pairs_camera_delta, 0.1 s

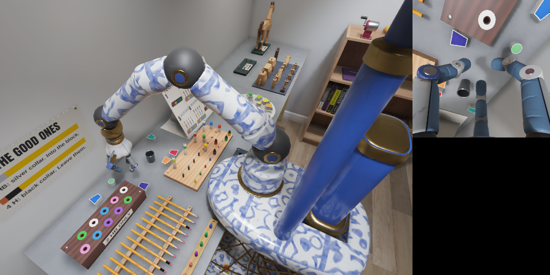R -315 113 871, -1 71 70, -87 -36 35, 36, tips 0 -26 147, 23 13 147, -23 13 146. Base. Camera 822, 2 -71 -70

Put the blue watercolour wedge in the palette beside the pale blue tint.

position x=-56 y=+28 z=-26 rotation rx=-0.2 ry=-8.6 rz=-8.0 grip=+1 thumb thumb_x=+0 thumb_y=+0 thumb_z=+0 index index_x=+0 index_y=-1 index_z=+0 middle middle_x=+0 middle_y=-1 middle_z=+0 | base forward=+0 left=+0 turn_left=+0.0
